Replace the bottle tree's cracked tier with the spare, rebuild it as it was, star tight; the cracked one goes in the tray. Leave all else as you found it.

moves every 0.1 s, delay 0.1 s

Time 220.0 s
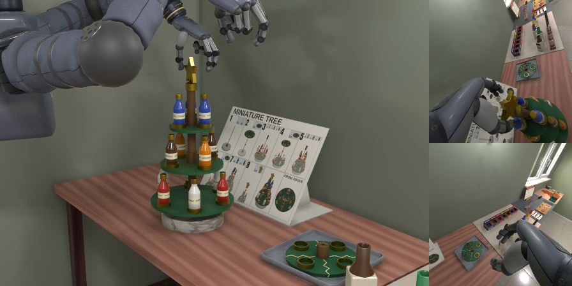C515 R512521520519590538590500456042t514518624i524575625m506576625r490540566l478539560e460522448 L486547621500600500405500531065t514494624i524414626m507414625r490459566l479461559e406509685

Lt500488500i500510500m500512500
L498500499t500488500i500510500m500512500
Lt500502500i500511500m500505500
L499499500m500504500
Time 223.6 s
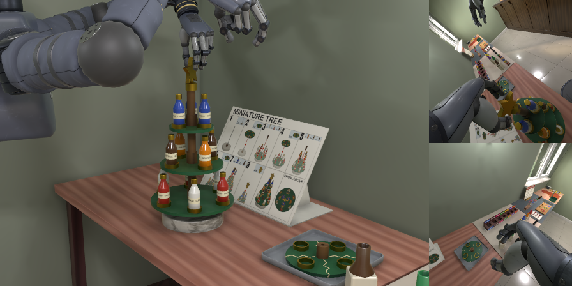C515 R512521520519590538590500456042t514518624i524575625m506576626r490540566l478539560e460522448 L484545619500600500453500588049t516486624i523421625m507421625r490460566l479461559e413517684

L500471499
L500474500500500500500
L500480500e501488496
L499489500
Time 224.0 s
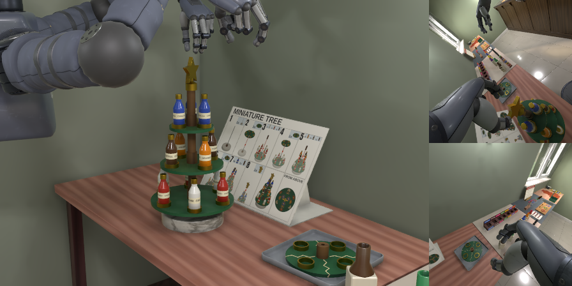C515 R512521520519590539590500456042t514518624i524575625m506576625r490540566l478539560e460522448 L485534619500600500453500588050t516486624i524421625m507421625r490460566l479461559e414513682

hold
hold
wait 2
L500499500
hold
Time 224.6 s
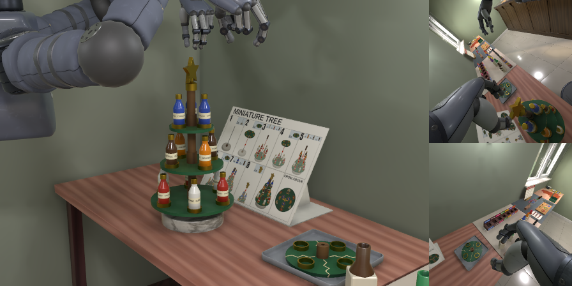C515 R512521520519590538590500456042t514518624i524575625m506576625r490540566l478539560e460522448 L484532619500600500453500588050t516486624i524421625m507421625r490460566l479461559e413511682

hold
hold
hold
hold
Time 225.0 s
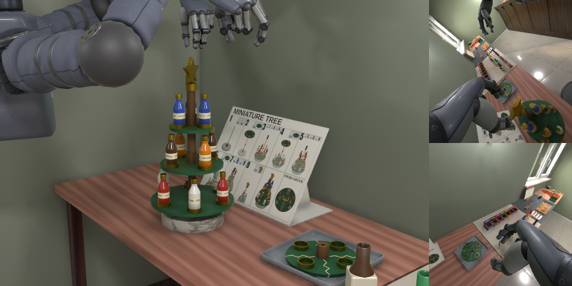C515 R512521520519590538590500456042t514518624i524575625m506576625r490540566l478539560e460522448 L485532619500600500453500588050t516486624i524421625m507421625r490460566l479461559e414511682

hold
hold
hold
hold
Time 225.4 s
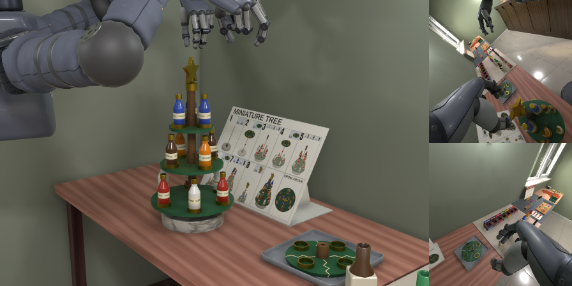C515 R512521520519590539590500456042t514518624i524575625m506576625r490540566l478539560e460522448 L485532619500600500453500588050t516486624i524421625m507421625r490460566l479461559e414511682

done
